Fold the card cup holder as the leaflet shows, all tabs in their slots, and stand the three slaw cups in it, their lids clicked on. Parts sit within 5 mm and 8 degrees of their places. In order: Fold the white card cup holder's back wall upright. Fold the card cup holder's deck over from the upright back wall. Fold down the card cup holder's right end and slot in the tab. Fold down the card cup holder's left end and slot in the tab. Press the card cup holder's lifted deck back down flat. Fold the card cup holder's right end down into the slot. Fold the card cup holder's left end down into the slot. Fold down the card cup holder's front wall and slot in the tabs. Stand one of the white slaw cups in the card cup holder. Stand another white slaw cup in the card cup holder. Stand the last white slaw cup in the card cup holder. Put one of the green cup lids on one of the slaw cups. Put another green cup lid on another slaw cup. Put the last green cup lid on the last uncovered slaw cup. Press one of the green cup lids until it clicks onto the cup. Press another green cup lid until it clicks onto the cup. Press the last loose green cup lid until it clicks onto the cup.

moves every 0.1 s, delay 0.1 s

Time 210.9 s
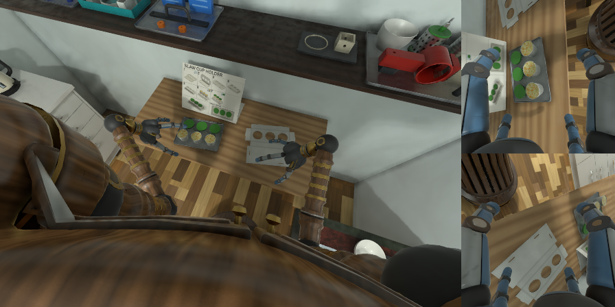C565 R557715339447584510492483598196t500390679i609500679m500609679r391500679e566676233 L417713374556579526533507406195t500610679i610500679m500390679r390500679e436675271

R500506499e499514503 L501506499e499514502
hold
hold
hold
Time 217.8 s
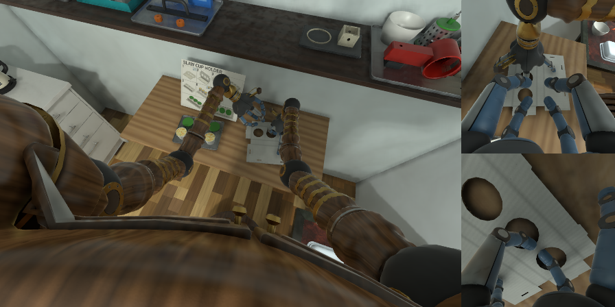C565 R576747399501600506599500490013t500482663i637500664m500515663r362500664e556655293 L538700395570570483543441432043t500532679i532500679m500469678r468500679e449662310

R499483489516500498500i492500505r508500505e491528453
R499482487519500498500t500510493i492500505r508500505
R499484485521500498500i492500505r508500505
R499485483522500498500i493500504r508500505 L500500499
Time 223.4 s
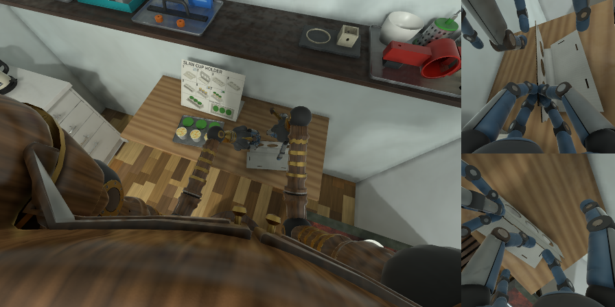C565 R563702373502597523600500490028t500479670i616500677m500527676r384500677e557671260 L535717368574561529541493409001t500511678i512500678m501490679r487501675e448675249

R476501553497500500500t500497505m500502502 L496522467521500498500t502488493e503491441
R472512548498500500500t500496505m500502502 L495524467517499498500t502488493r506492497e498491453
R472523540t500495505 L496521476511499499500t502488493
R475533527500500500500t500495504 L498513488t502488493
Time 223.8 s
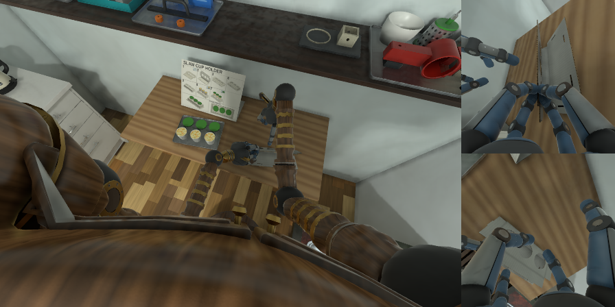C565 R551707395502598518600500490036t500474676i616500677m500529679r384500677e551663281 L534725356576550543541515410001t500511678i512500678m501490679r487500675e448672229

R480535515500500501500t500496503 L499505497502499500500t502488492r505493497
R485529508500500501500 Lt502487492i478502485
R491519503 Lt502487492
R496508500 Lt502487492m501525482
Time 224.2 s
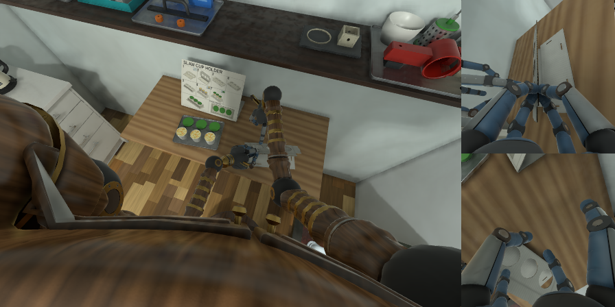C565 R545719399502599516599500490040t500470679i616500677m500529679r384500677e549661284 L533726355575549544542517411002t500511678i512501678m502490679r487499675e448671227

R499502498 Lt502488492i478501485r504494497
Lt502488493r504494498
Lt502488493
Lt503487493r504495498
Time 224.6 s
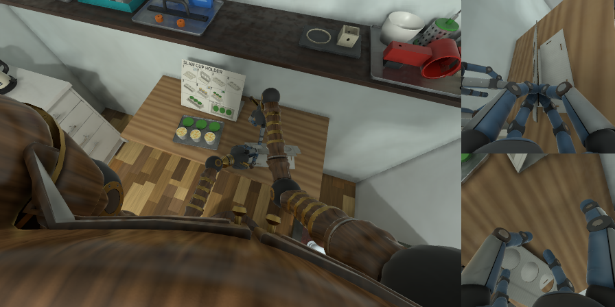C565 R544720399502598517600500490040t500470679i616500677m500529679r384500677e549661284 L533726355575549544542517411002t500511678i512501678m502490678r487499675e448671227

R498512497499499500500 Lt503487493
R494529495497497500500 Lt503487492i478500485r503495498
R494539493496498500500 Lt503487492
R498540493496499501500 Lt503487492
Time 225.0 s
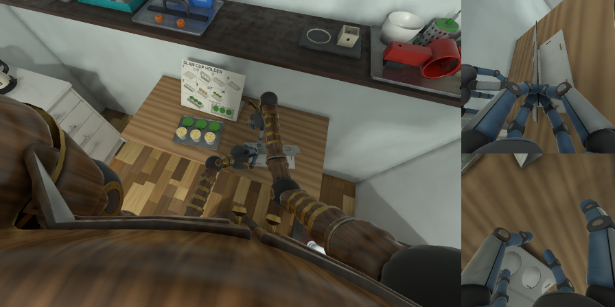C565 R542731398501599513600500492040t500470679i616500677m500529679r384500677e549661284 L533726355575549544541517411002t500511678i512500678m502490678r487499675e448671227

R500536492497500501500 Lt503488492m500526482
R500528492 Lt503488492
R499519492 Lt503488492
R499513493 Lt503487492
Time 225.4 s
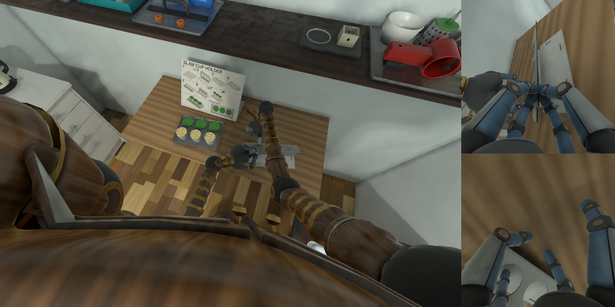C565 R542744395501599510600500492040t500470679i616500677m500529679r384500677e549661284 L533726355575549544541517411002t500511678i512500678m502490678r487500675e448671227

R500505495502500500500 L500500496499499500500t503487492
R500498496504500500500 L500500493499498500500t503487493r502496499e496499497
R500496496507500499500 L500501490t503487493i478499486e494498494
R500495496508500499500 L500502489501499500500t503487492i479499487m499526481
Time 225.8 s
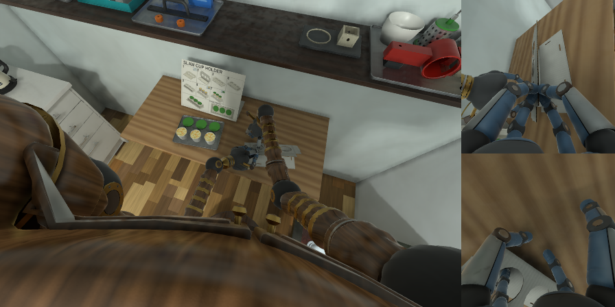C565 R542744394501599514600500492040t500470679i616500677m500529679r384500677e550663280 L533727353574549545543516411002t500511678i511501678m502490679r487499675e446671225

R500496496507500500500 L499502488502499499500t503487492
R500496496507500500500 L499502488502500499500t503487492
R501495497508500499500 L499504488502500500500t503487492
R501495497508500499500 L499504489502500500500t503487492
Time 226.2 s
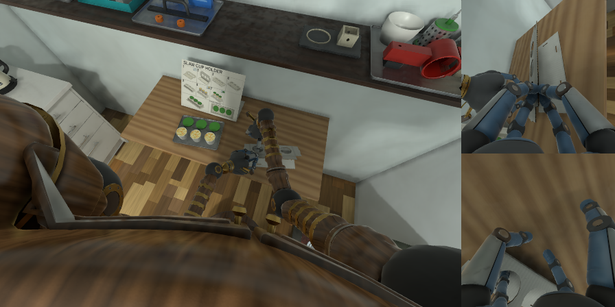C565 R542742393502597523600500493040t500470679i616500677m500529679r382499676e551666273 L533728348574548547543519412002t500511678i512500678m503489679r486499675e445669220

R500495497508500499500 L499505488502500500500t503487492
R500496496508500499500r502501501 L499506488502500500500t503487492m498527481r502497499
R500496497508500499500 L500506488502500499500t503487492
R500496496508500499500 L500506488502500499500t503487492
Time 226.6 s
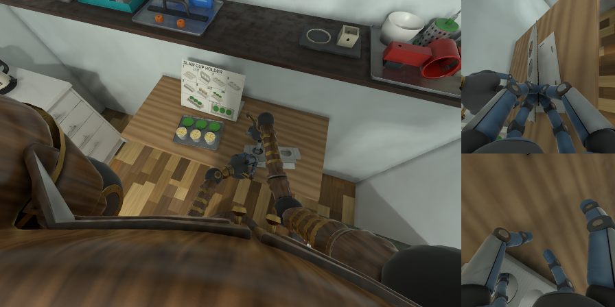C565 R542740392503595531600500492040t500470679i616500677m500529679r380500675e552669267 L533731344575546549543522413003t500511678i511501678m503489679r486499676e444668217

R501496497508499500500r503500501 L500508488502500499500t503487492
R501496496508499500500 L499509488502500500500t503487492
R501497497507500499500 L499507491501500500500t503486491m497523486r504498498
Rr503500502 Lt503485491r504499498
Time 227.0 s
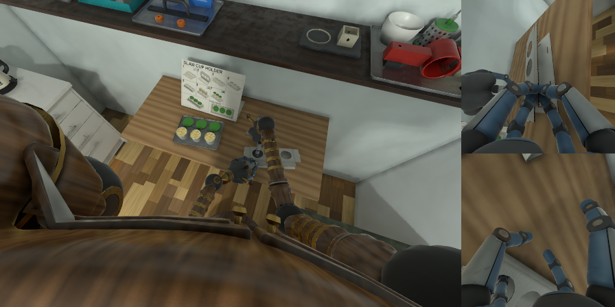C565 R542737391503592538600500493040t500470679i616500677m500529679r380499675e554671261 L532734341574544551544525414003t500511678i511501678m503489679r486499676e442667215

L500500498t503485491
Rr502501501 Lt500488493m498523485r513500492
hold
hold
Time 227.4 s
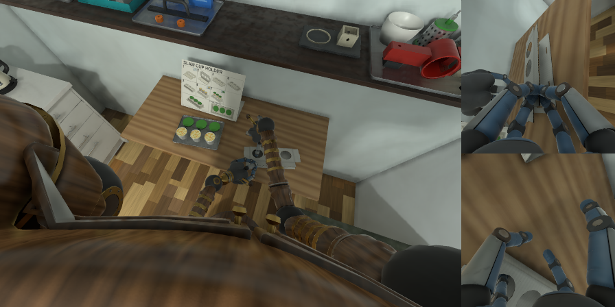C565 R542737391503592538600500493040t500470679i616500677m500529679r379499674e554671261 L533734340575544550544525414000t500509677i510501677m502489679r484498677e442667215

L500500497500498500500
L500501495500497500500
L500501494r512500493
L499499494500499500500
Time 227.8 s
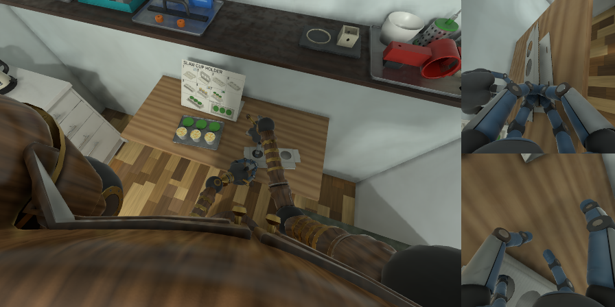C565 R542737391503592538600500493040t500470679i616500677m500529679r379499674e554671261 L533734339574543552546525415001t500509677i510501677m503489679r485498677e442666214

L499498495
hold
R501498502500500500500 L500499498
R502493505498500500500
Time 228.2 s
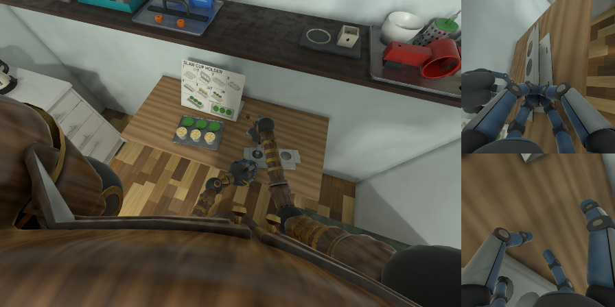C565 R542737392503593538600500492040t500470679i616500677m500529679r380500675e553671262 L532734339573543552546525415001t500509677i510501677m502489679r485499677e442666213

R501482500496500500500r502500501
R500472491496500500500
R499466489496500500500
R499465491496500500500
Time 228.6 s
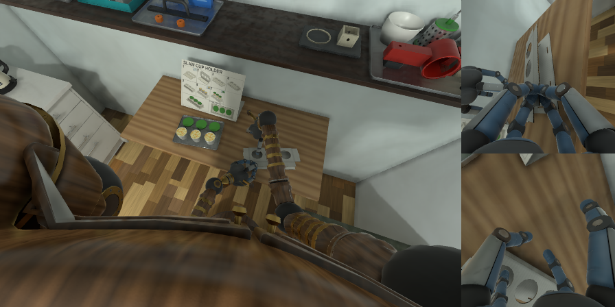C565 R542727389503595532600500492040t500470679i616500677m500529679r381500675e553670264 L532734338573543553546525415001t500509677i510501677m502489679r485499676e442666212

R500471495496500501500
R500480499496500501500
R500489500
R500495500
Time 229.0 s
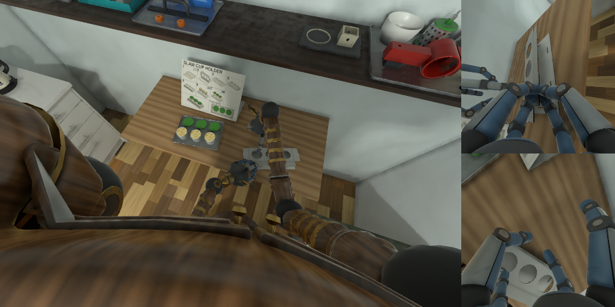C565 R542718389502596528600501493040t500470679i616500677m500529679r381500675e552669267 L532734338573543553546525415001t500509677i510501677m502489679r485499676e442666212

hold
hold
hold
Rt500492503i499500500m500508503r501500501
Rt500472507i497500501m500532508r504500502
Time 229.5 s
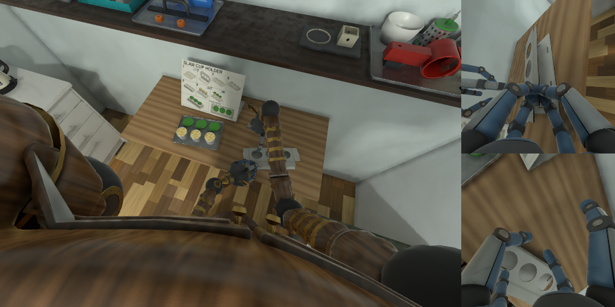C565 R542718389502596528600500492042t500469680i616500677m500531679r382500676e552669267 L532734338573543553546525415001t500509677i510501677m502489679r485499676e442666212

Rt500449507i496500502m500548507r507500503
Rt500437498i495500501m501568497r508500502
Rt500457496i496500501m501550494
Rt500472493m500534492
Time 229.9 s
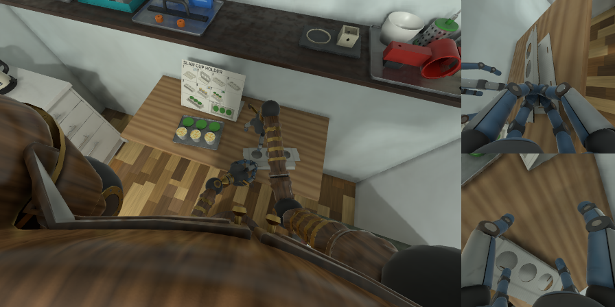C565 R542718389502596528600500492172t500404683i610500679m500596683r390500678e552669267 L532734338573543553546525415001t500509677i510501677m502489679r485499676e442666212

Rt500486496
Rt500491497m500506498
Rt500499499i499500500m500501499r502500500
R506500496500497502500t500515499i493500500m500494500r508500501
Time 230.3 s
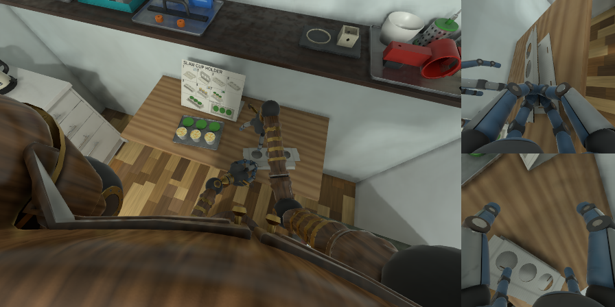C565 R542718389502596528600500492196t500391679i609500679m500609679r391500678e552669267 L532734338573543553546525415001t500509677i510501677m502489679r485499676e442666212

R514502494500493505500t500513500i488500500m500488500r513500501
R519503492500492507500t500510499i488500500m500488500r512500500
R520503492500492508500t500504500i489500500m500489500r511500500
R519503492500491509500t500504500i489500500m500489500r511500500
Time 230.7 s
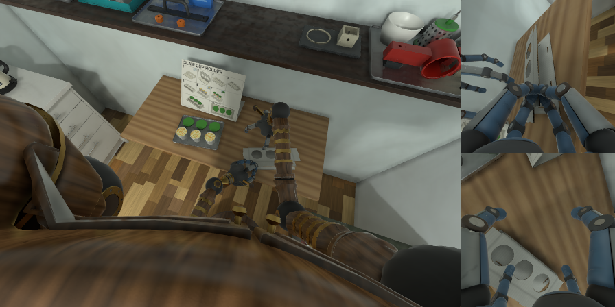C565 R548719386490596527599510504170t500406679i595500679m500595679r406500679e556670264 L532734338573543553546525415001t500509677i510501677m502489679r485499676e442666212

R519503492500491508500t500504500i489500500m500489500r511500500
R518503492500492508500t500505500i489500500m500489500r511500500
R518504492499492508500t500507500i489500500m500489500r511500500
R519504492499492508500t500508500i488500500m500489500r511500500
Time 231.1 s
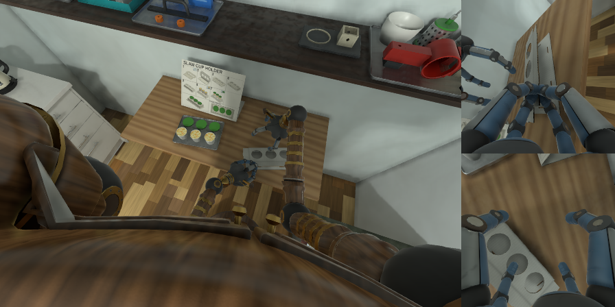C565 R556721383475594524596522517150t500412679i582500679m500582679r419500679e559670264 L532734338573543553546525415001t500509677i510501677m502489679r485499676e442666212

R519503493500492508500t500508500i488500500m500489500r511500500
R519503493500491508500t500508500i488500500m500489500r511500500
R518503493499491508500t500509500i488500500m500488500r512500500
R518502493499492508500t500509500i488500500m500488500r512500500
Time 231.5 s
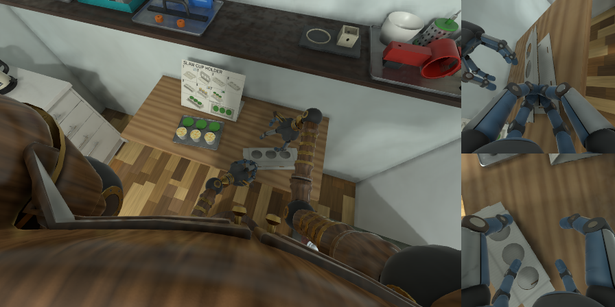C565 R564722380460590519590533529126t500423679i568500679m500569679r432500679e563669267 L532734338573543553546525415001t500509677i510501677m502489679r485499676e442666212

R518503492500492508500t500509500i488500500m500488500r512500500
R518504492500492508500t500511500i488500500m500488500r512500500
R519503493499492507500t500512500i488500500m500487500r512500500
R518503493499491507500t500512500i487500500m500487500r513500500
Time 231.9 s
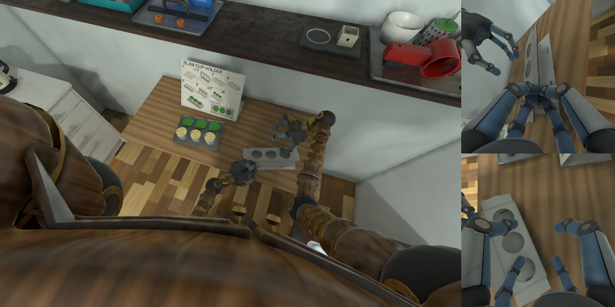C565 R572724377448584513581544540099t500436679i553500679m500554679r447500679e567667272 L532734338573543553546525415001t500509677i510501677m502489679r485499676e442666212

R518503493500491507500t500513500i487500500m500487500r513500500
R518503493500492508500t500513500i487500500m500487500r513500500
R518503493499492508500t500513500i487500500m500487500r513500500
R518503492499491507500t500513500i487500500m500487500r513500500
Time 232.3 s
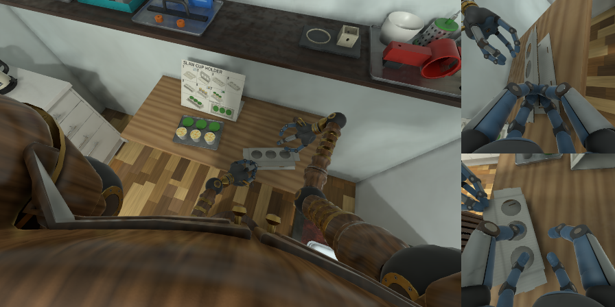C565 R579725374436577505569553550067t500452679i538500679m500539679r462500679e573663279 L532734338573543553546525415001t500509677i510501677m502489679r485499676e442666212

R517503493500491507500t500513499i488500499m500487499r512500499
R517503493500492507500t500513499i494500499m500493499r507500499
R518503493499492507500t500513500i495500500m500495500r505500500
R518503493499491507500t500501500i497500499m500497499r503500499
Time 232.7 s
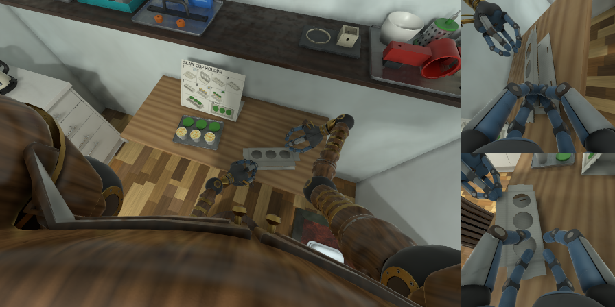C565 R587727371428569496555561558040t500469679i528500679m500528679r472500679e582657288 L532734338573543553546525415001t500509677i510501677m502489679r485499676e442666212

R517503493500491507500t500506496i485500494m500486494r514500494
R511502495500494504500t500504500i499500500m500499500r501500500
R504499497t500507498i494500497m500493497r507500497
Rt500512495i486500492m500485492r515500492
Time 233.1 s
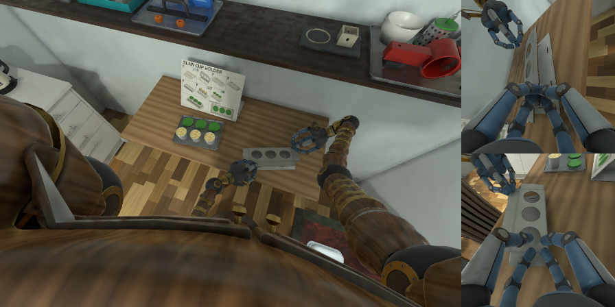C565 R592728368423563489544565562028t500474678i521500677m500521677r479500677e590651294 L532734338573543553546525415001t500509677i510501677m502489679r485499676e441666212

R498499499t500500501i504500502m500504502r495500502
R498499500500500500500t500500501i500500501m500500501r499500501
Rt500494504i512500506m500513506r487500506
Ri507500503 Lt500489493i482499489m498521487r510499494
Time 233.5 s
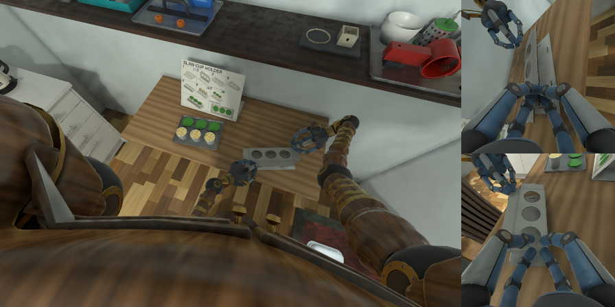C565 R592728369423563489545565562023t500477677i519500676m500519677r480500676e590651294 L532734338573543553546525415001t500509677i510501677m502489679r485499676e441666212

R499505498 Lt500495497i492500495m499510494r505499497
R498512497499499500500 L499500499t500501500i501500500m500499500r499500500
R498514497
R499511498 Lt500501500i501500500m500499500r498500500
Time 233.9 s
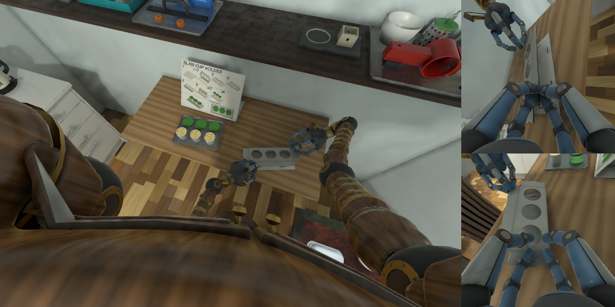C565 R592732368423563488544566562032t500474679i525500679m500526679r475500679e592648296 L532734338573543553546525415005t500512678i513501678m503487680r484499677e441666212

R499508498 Lt500501499i501500499m500498499r498500499
R499505498 Lt500503499i503500499m499497499r496500500
R499502498 Lt500511500i510499500m498489499r489500501
Rr498502501 Lt500512501i511499501m498488500r485501502
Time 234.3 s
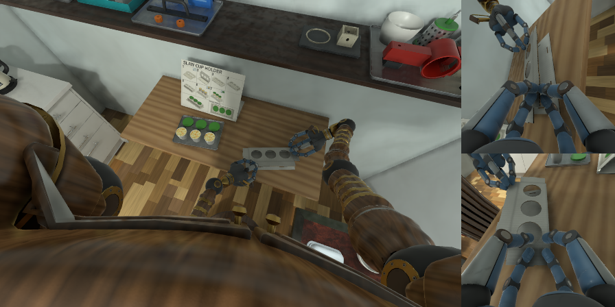C565 R592735368423563488544566562032t500474679i525500679m500525679r476498678e594647297 L532734338573543552546525415013t500516677i516501677m502484678r479499677e441666212

L496496490r489501502
Rr497502501 L491490478499500500500t500504501i505500501r496500501
Rr497503501 L489485479493500500500r502500501e497491481
Rr497503502 L489483491485500499500m499500500r504500500e500498495
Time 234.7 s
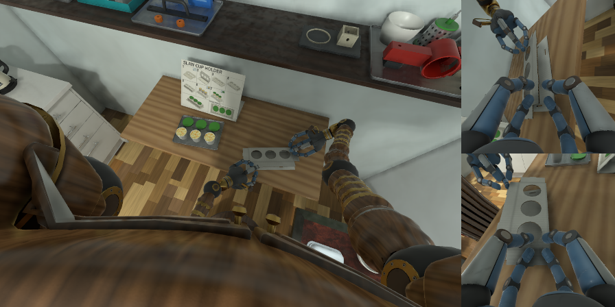C565 R592735367423563488544565562032t500474679i525500679m500525678r475499678e593648296 L529730332573546550546521414032t500525679i525500679m501474679r470500679e440662205

L490483504479499498500r504500500e503506511
R499500500 L491484513475499498500r503500500e506512525
Rr497501501 L491484517473500498500r502500500
R499500499501500499500 L491484518472500498500
